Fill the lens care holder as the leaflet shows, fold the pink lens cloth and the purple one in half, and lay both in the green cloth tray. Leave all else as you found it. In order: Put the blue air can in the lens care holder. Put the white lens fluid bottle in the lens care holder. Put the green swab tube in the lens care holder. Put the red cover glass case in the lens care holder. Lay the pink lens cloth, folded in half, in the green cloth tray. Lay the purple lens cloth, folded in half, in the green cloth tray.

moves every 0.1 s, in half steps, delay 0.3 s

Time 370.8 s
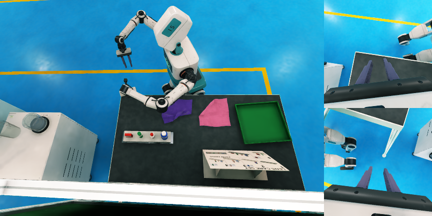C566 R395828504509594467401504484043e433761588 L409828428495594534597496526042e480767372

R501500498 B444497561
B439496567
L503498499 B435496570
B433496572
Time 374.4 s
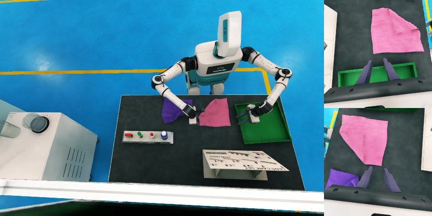C566 R545828363534594503498504400043e470761415 L623828362465594501492496600042e691767422

hold
R507510500 L492506497
R517522499500502500500 L483514496
R532538499 L468526494500502500500
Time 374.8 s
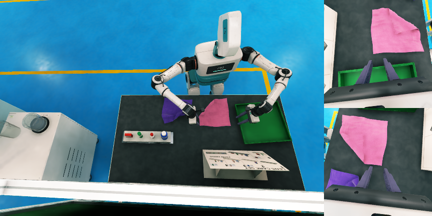C566 R545828363534594503497504400043e470761415 L623828362466594501493496600042e690767422

R539548499500504500500 L458534492
R536548499 L452540490500502500500
R524538499498502499500 L452538490500502500500
R514528500498502499500 L464532493500502500500
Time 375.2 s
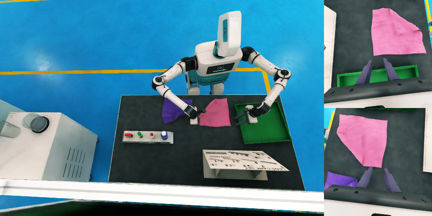C566 R548833363534594503497504400043e472762413 L619831362466594501493496600042e688768420

R504520500 L479526496
R500510500 L491522496
L497518498
L500510500
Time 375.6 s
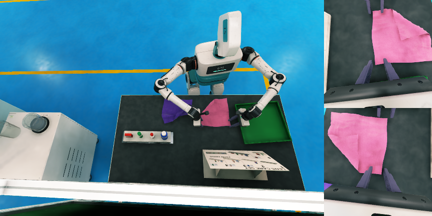C566 R554842363534594502494504400043e475765409 L609840360466594502495496600042e680773415

hold
hold
R500504500 L500504500
R500506500 L500506500
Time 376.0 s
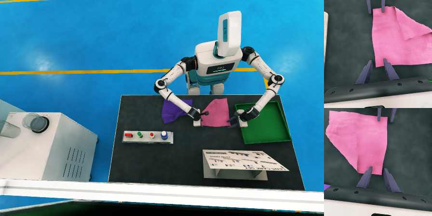C566 R554843363534594502494504400043e475765409 L608843359466594502495496600042e680774415

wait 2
R500506500500500500492 L500506500500500500493
R500504500500498500486 L500504500500500500486
hold
R500504500502500501479 L500504500503502499479
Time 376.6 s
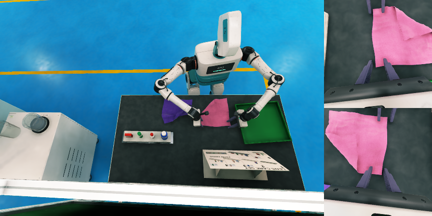C566 R554843363534594501494504400043e475765409 L608843359466594502495496600042e680774415

hold
R499504497500500500490 L501504498500498500492
hold
R500504496500500500495 L500504496498500499495
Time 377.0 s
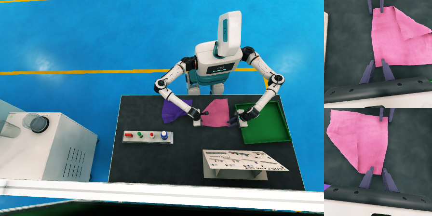C566 R554843363534594502495504400024e475765409 L608843360466594502496496600021e680774415

hold
R499506497500500500495 L500504496500500500495
hold
hold
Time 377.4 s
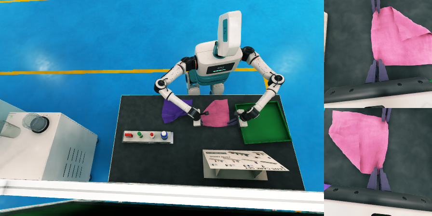C566 R554843363534594502495504400008e475765409 L608843360466594502495496600006e680774415

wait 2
R499504497
R499502497 L502502497
R499494497 L502492497
R499484497 L501484498
R500484500 L498484499
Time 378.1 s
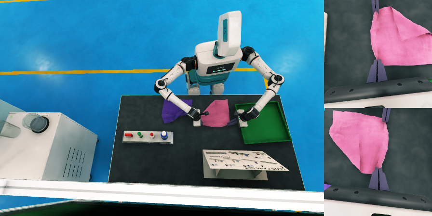C566 R554843363534594503495505400002e475765409 L608843360465594503495495600002e680774415

hold
hold
hold
hold
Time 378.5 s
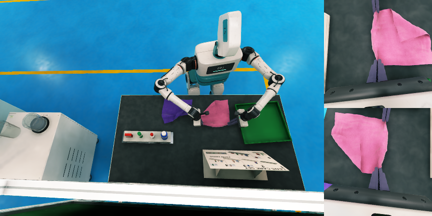C566 R554840363534594502495504400002e475765409 L608840360466594502495496600002e680773415

R501490503497500501500 L501490503497500501500
R500474504496500500500e494484510 L501474506496502500500
R501448510493500500500e488474519 L501448510491504499500
R503428514490500501500e485472524 L500426514488506500500
R505404518486498500500e484466528 L499402521486510500500
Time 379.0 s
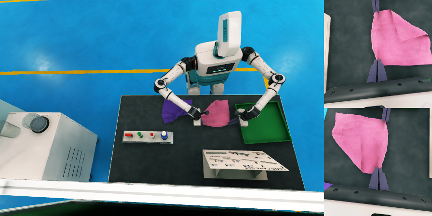C566 R554838363534594501495503400002e474763410 L608838360466594501496497600002e681771416

R503386521483498501500 L499386523484514499500
R502376523483500501500 L498378525483510501500
R502376523483500501500 L501378524483504501500e517440532
R506378520482498503500 L505376525483500501500e515438536
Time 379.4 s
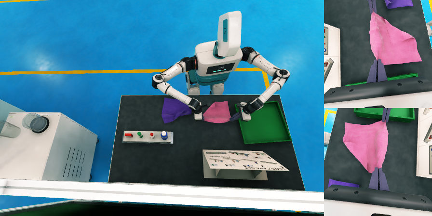C566 R555821366534594493495494400002e472758415 L608821363466594494501507600002e684764419

R513380520482498503500 L513378525481498500500e516446539
R539390513481498500500 L539390518481498500500e527462543
R571406505481496500500 L567406510483498501500e541478550
R599438494485496502500 L596438498485498502500e554498553
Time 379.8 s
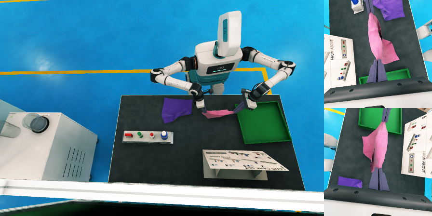C566 R556794371533592479496480402002e470749421 L609793369465592482504520598002e688751426

R617468485488496500500 L615470491487496501500e558516554
R624490477489496498500 L624490484491496499500e556526553
R627500477489496498500 L625500483491496499500
R627504477489496498500e604472471 L625504483491496499500
